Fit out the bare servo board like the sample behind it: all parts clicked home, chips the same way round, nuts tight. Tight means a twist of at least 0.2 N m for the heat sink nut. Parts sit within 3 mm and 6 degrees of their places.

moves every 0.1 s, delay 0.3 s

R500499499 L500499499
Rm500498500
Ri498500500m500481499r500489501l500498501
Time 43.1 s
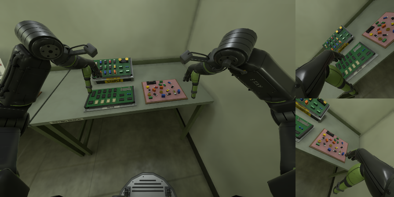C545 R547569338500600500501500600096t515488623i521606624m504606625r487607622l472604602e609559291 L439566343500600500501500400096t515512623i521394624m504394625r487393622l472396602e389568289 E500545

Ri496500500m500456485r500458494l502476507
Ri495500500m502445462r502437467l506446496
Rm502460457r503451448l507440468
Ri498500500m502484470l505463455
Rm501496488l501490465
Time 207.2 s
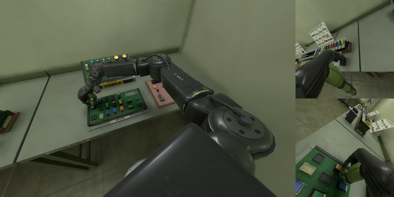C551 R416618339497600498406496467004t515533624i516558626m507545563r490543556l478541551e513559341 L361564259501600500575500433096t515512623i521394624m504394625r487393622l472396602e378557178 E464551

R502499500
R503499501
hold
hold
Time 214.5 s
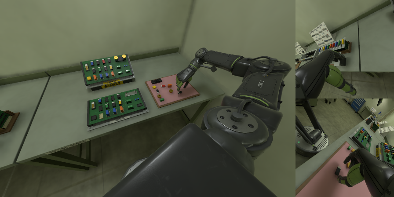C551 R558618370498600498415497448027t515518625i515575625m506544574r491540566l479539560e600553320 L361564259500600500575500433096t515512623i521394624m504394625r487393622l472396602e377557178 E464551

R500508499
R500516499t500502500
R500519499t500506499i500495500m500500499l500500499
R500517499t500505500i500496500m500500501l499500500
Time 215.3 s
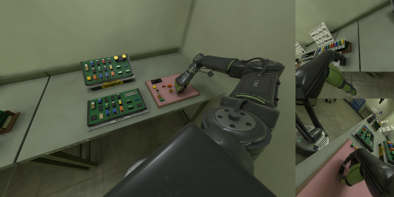C551 R558626371498600499415497448019t515523624i515570625m507544574r490540566l478539559e599554321 L361564259501600500575500433096t515512623i521394624m504394625r487393622l472396602e377557178 E464551

Rt500505500i500498500
Rt500503499i500497499m500500499
Rt500508498i501493498m500500497r500501498l500500498
R500500499t500510498i501491498r500500497
R500495499m500500497l501500497
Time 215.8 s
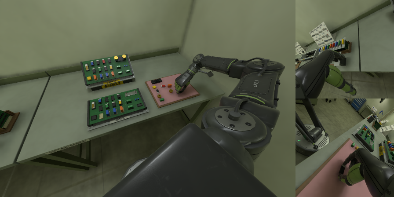C551 R558627371498600499415498448017t515523624i515568625m507544574r491540566l479539559e599554322 L361564259501600500575500433096t515512623i521394624m504394625r487393622l472396602e377557178 E464551

R499485500t501510498m500500497r500500497
R497475499500502501500m500500497r500500497l501501497
R485467497500506500500m500500497
R470465494500511500500i501491498m500500497r499500497l500500498
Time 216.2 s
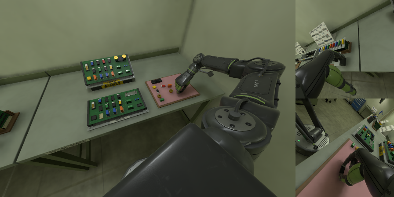C551 R557624370498600498415497448016t515525624i515567625m507544570r491540562l479539556e599554321 L361564259500600500575500433096t515512623i521394624m504394625r487393622l472396602e377557178 E464551

R455475492500516500500m500500497l500500498
R445487490500519500500
R441495490500522500500m500500497r500501498l500501498
R441498490500524501500
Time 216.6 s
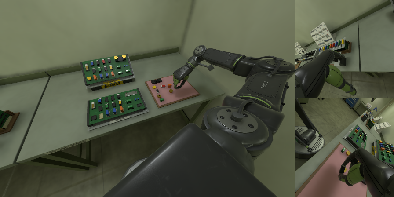C551 R545611369498600499408497462016t515525624i515567625m507544566r490540559l479540554e602552318 L361564259500600500575500433096t515512623i521394624m504394625r487393622l472396602e377557178 E464551

R441499489500525501500
R441499489501526500500m500501499r500501499l500501499
R444500490501525500500
R447500491500524501500
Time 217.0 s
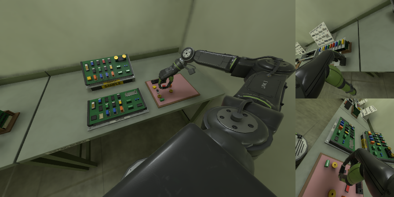C551 R520610365498600499400498496016t515525624i515567625m507544564r490541557l479541552e600552320 L361564259500600500575500433096t515512623i521394624m504394625r487393622l472396602e377557178 E464551

R449500491500524501500r499502499e474506523
R450499491501524500500e467504526
R448498491501525500500e456507529
R444499491501527500500e447513530
